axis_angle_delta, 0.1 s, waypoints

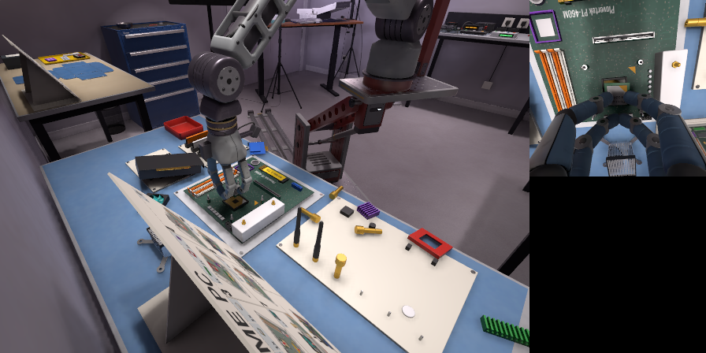R 568 -608 61, 0 1 -100, 90 45 1, 13, tips 18 -14 145, 18 16 145, -18 7 146, -18 -4 146. Base. Camera 1050 -637 439, -79 18 -59, 23 97 -1

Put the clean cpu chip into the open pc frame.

position: -0.4 -0.5 -2.2; rotation: -0.14 -0.04 0.99 3.5; gripper: 0.0; thumb: 0.0 0.6 -0.3; index: 0.0 -1.0 -0.4; middle: 0.0 -1.4 -0.7; ring: 0.0 1.5 -0.8
